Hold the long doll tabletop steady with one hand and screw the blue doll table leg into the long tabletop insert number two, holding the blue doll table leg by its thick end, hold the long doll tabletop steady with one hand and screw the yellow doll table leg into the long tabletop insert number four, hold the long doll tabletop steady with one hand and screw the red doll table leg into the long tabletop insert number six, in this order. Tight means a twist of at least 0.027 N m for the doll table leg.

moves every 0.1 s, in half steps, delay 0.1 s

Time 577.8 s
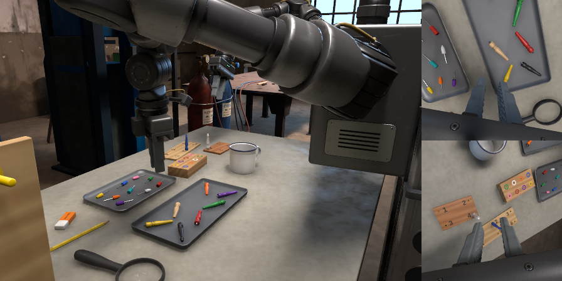C518 R508552536481590460456456422026e582477576 L472574415502600506544504410019e470487354

R533478502510400555500 L504558440491514501500
R533478502511402558500e556524524 L502570465494508500500
R535478502513402560500 L500576485
R537478503514404563500 L501564498
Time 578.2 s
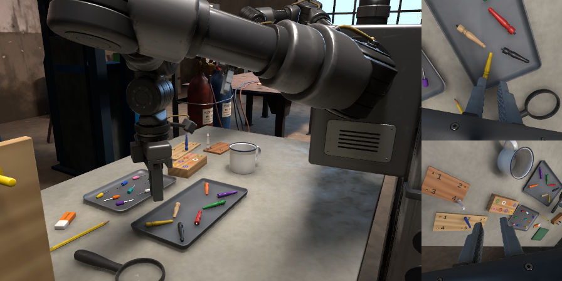C518 R516547536476584450544464418026e596482582 L472588404501600500536500407019e469496348

R537476503515408565500 L502544501
R537476501516408570500 L501526498499500502500
R535476501516410570500e554532515 L500510500
R533478502517418568500e549530511
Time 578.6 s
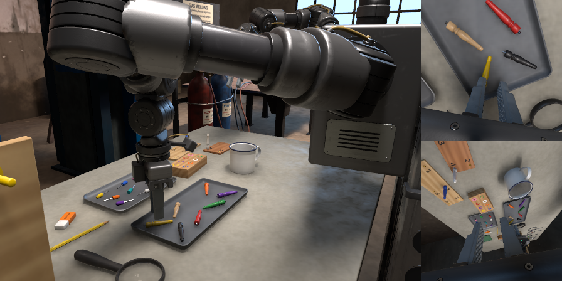C518 R522543537473578443590499456026e606485584 L473594404500600500536500407019e467500349

R530480503516428564500
R525484501514442550500
R517490499510460535500
R507494498506478521500
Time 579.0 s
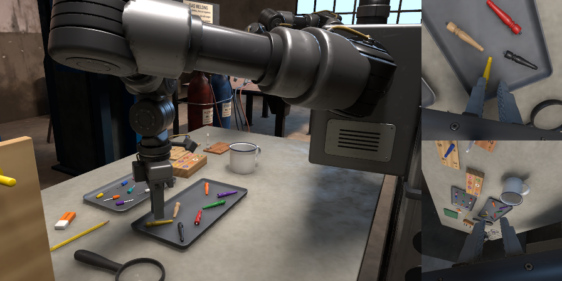C518 R528539537470572437592540503026e615490586 L473594404500600500536500407019e467500349

R503498499
R500500500499498502500
hold
hold
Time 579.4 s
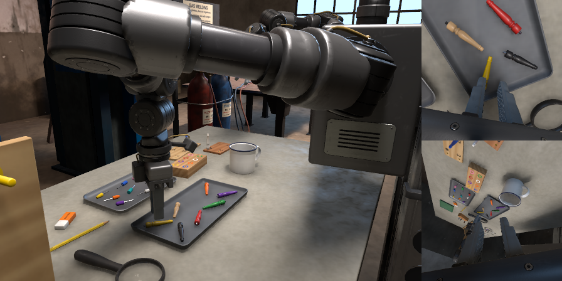C518 R528538537470571436588546509026e616491586 L473594404500600500536500407019e467500349

L494504500
L485508502
L474514502500502500500
L472520502500504500500
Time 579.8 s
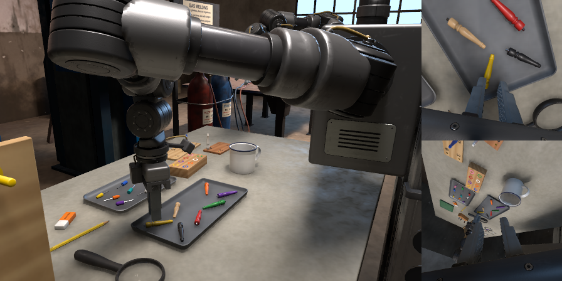C518 R528538537470571436588546509026e616491586 L471595404500600500536500407019e467501349

L479526502
L487526500
L494520500
L498514499
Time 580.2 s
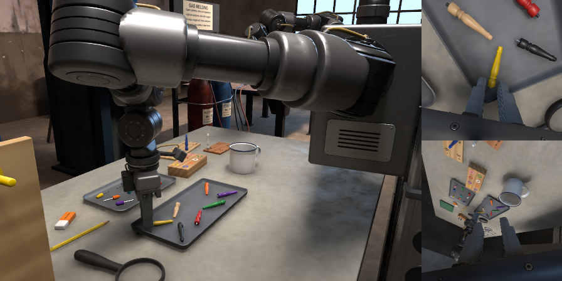C518 R528538537470571436588546509026e616491586 L466601404500600500535499406019e466505350

hold
L500502500
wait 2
L502500501500500500490
hold
L500500500
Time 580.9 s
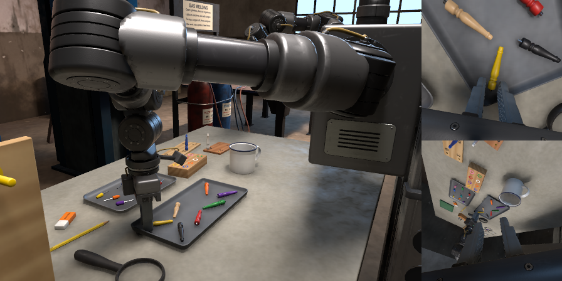C518 R528538537470571436588546509026e616491586 L467602404500600500535500406019e466505350

Le500492500
hold
hold
hold
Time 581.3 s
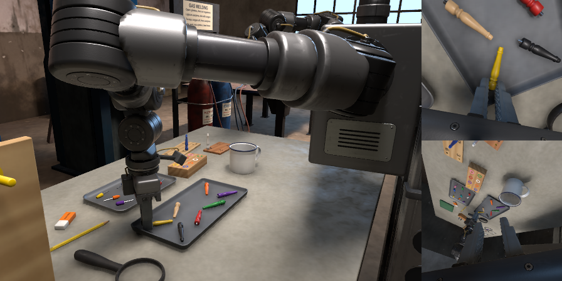C518 R528538537470571436588546509026e616491586 L466602404500600500535500406011e466505351

hold
hold
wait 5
L500486500
L502472501
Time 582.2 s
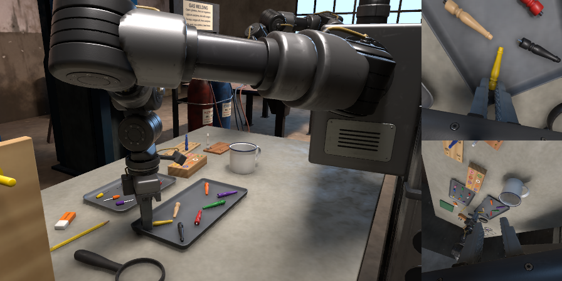C518 R528538537470571436588546509026e616491586 L466601404500600500535500406011e466504351

L504450508503498499500
L509436518505494497500
R498500493502498501500 L519428541513488493500
R493502483501496503500 L532430565518480489500
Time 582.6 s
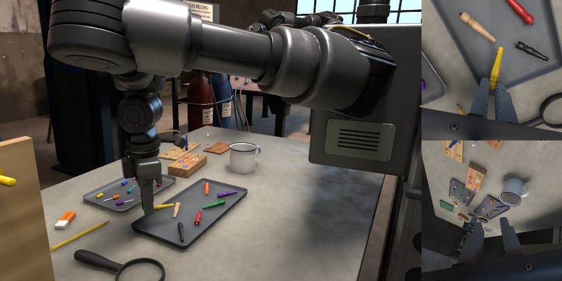C518 R528538537470571436588546509026e616490586 L468589408502600504539503408011e468498349

R485506468503494505500 L544440589524472482500e503478511
R477510453504492508500 L552452608530468478500e498490518
R468512435505488512500 L559458621531466474500
R462514425506486514500 L560458623532464472500
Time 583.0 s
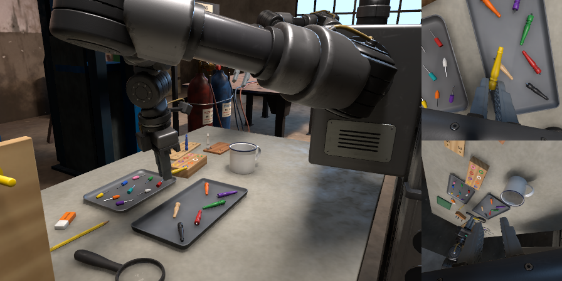C518 R525540529470571436586549515026e612490586 L477579426510597522556512418011e468495351

R460514420506484514500e436478491 L558458623530464470500
R459514418508484515500 L561458626532464466500
R460516419508484515500 L560458623530466463500e487530542
R460514419505484516500 L559458621528468463500e486532544
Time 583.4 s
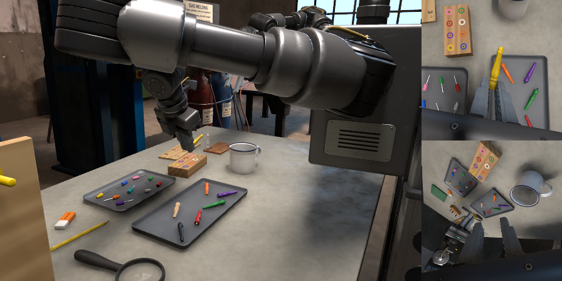C518 R517543513470571436578556526026e599486584 L489570452522586545577513438011e465498359

R460514420505484516500 L553460611526472464500e488532545
R462514421506486514500 L547464596523478467500
R466514429507488513500 L531474568515484478500
R470512436505488512500 L520484544511490485500
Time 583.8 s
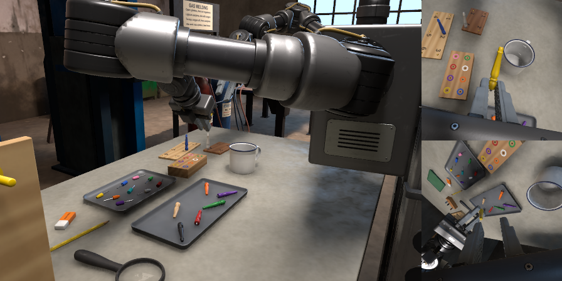C518 R509547495470571436568563538026e579483578 L499562474531571564589502455011e462505370

R478508456503490509500 L510492522507494492500
R486504471502494507500
R494502486
R497500495
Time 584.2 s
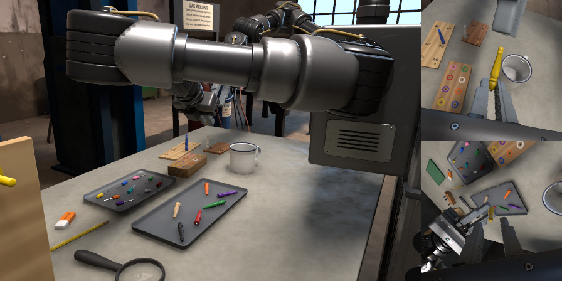C518 R505548488470571436563565543026e572482575 L500561477532568566590500457011e462507371

hold
hold
hold
R499506496500500500496e494496494 L500500500
R495512488
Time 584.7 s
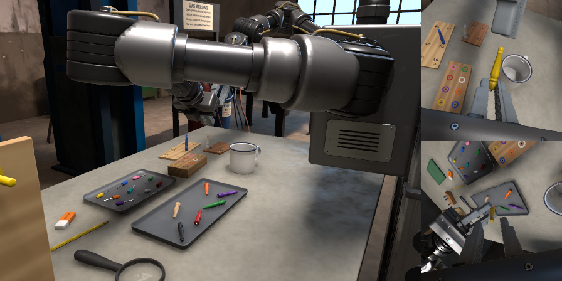C518 R505548488470571436563565542026e571482574 L500561477532568567590500457011e462507371

R492522479
R486530472
R486534471
R486532471
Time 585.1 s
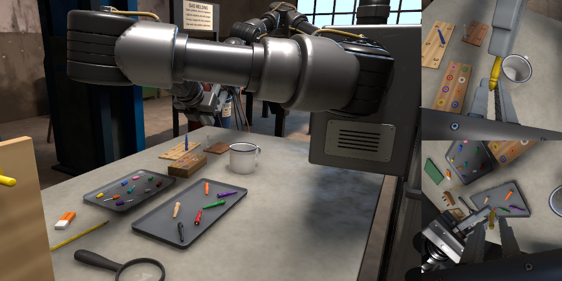C518 R503553483470571436563565542022e567484572 L500561477532568567590500457011e462507371

R491524476
R493518483500500500497
R497510491
R497506495
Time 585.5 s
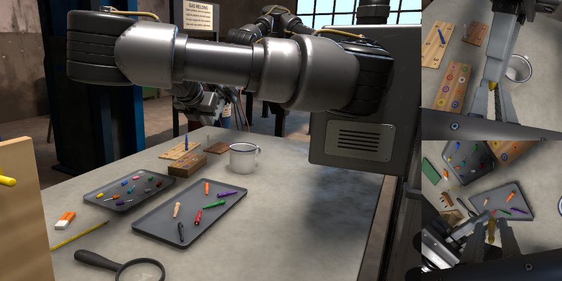C518 R501558479470571436563565543019e560487569 L500561477532568567590500457011e462507371

R499502497
R501500498500500500490
hold
R500500500
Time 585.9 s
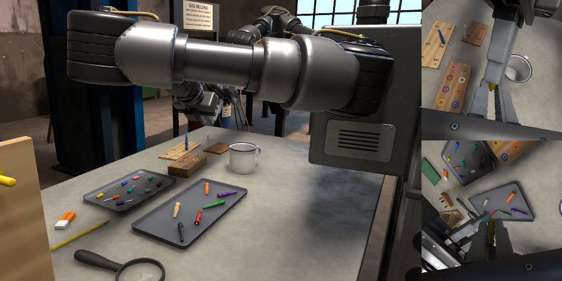C518 R501558478470571436563565542011e559487569 L500561477532568567590500457011e462507371

R500500500
hold
hold
L500500500500500500515
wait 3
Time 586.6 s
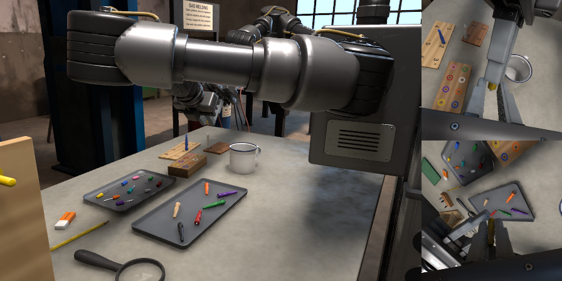C518 R501558478470571436563565542011e559487569 L500561477532568567590500457025e462507371

L499500496500500500504
R501498503 L495500488
R501496504 L487500481500500500540
R501494509501500498500 L479502474499500502540
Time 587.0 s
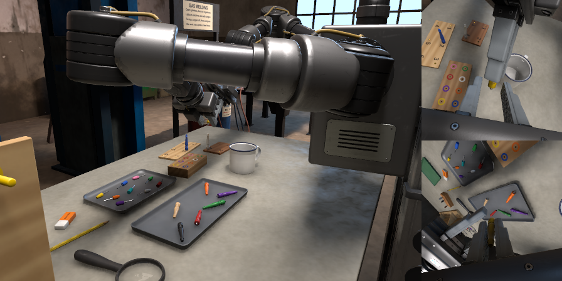C518 R501558479470571436563565542011e560487569 L499561476532568567590500457037e462507368

R497498524504504495500 L469508484497500501540
R493504544507508490500 L459514504493500502536
R484514566511512485500e511480497 L451520537491498503500
R475522588515514478500 L444526571487498507500
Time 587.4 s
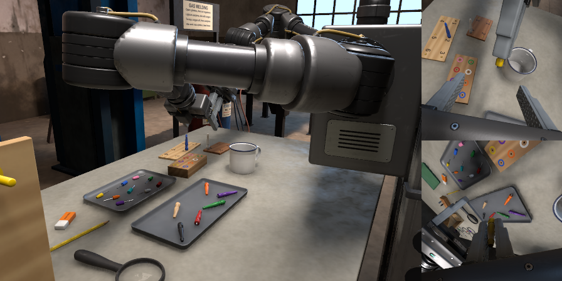C518 R500558483471573439566562542011e561486570 L494563473531569565590500457087e462508367

R468528603520518475500 L442530593486498506500e502486609
R467530613523522472500 L439530601485496508500e509484620
R467532613523524474500 L439530602487496508500e518490625
R467532613525524474500 L439532602485496508500e528494632
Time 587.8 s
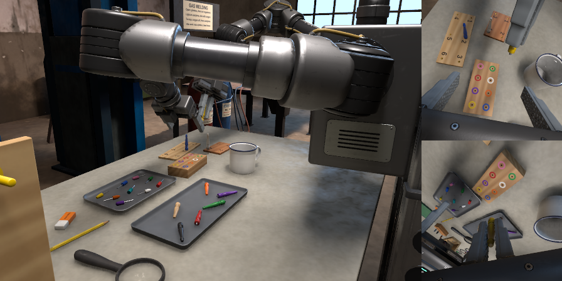C518 R494563503478585452580544540011e561482568 L482568490528576559591499459095e462506387

R467532613527524475500 L441534595487496508500e536496626
R464530615526526477500 L448540586487496508500
R465530613527526479500 L458548569492498506500
R467530613527526479500 L470560549494498505500
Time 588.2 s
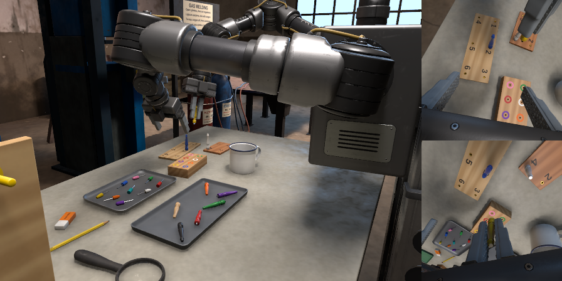C518 R487570526487595470592523531011e555480562 L469576509523583551592499460095e469505412

R465532611529526482500 L481568528497498503500
R467534605528524484500e440536458 L492570512
R473540586523520486500 L497556501
R479550567518516491500 L503542499
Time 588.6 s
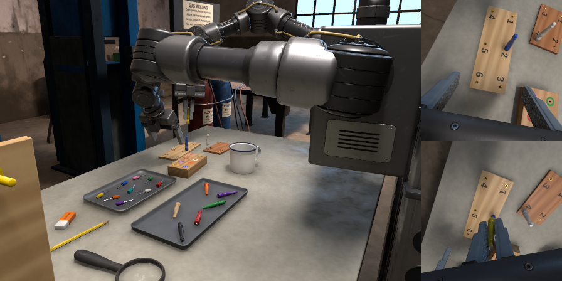C518 R480576549496599490599506516011e544483553 L465588516521585549592499461095e473513424

R487556542514510496500 L500522500
R496558520 L500508500
R500552506504502499500
R499536502
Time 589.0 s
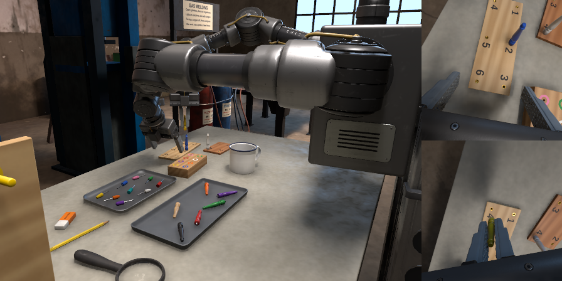C518 R477588559500600499600500508011e536495549 L465594516521585549592500461095e474517425

R498520499
hold
R501502498
hold
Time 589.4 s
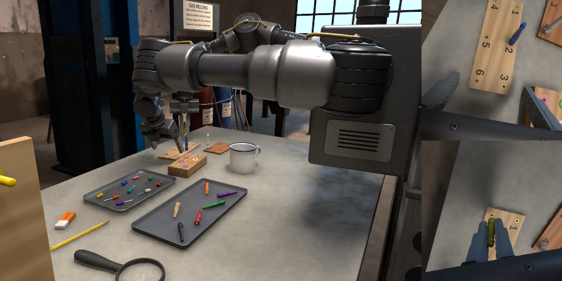C518 R476592559500600500600500507011e535497549 L465594516521585549592500461095e474517425

hold
R500500500500498500500 L500506500
R500498500500496500500 L501512498
R500498500500494500500 L503522499
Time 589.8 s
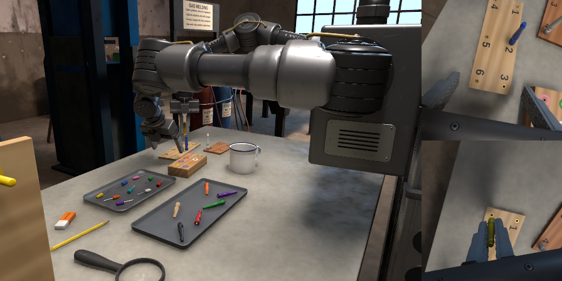C518 R476592559500600500600500508011e535497549 L465595516521585549592500461095e474517425

R501498498500492500500 L503524499
R501500498500492500500 L500526500
R501500498500492500500 L500522500
R501500498500494500500 L500516500
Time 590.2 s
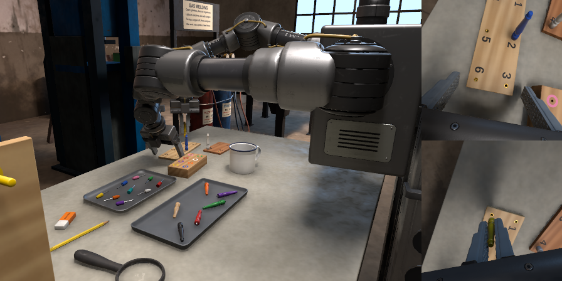C518 R476592559500600500599500513011e535496549 L465600516521585549592500461095e474521425

R500498500500494500500 L500508500500500500476
hold
hold
L500500500
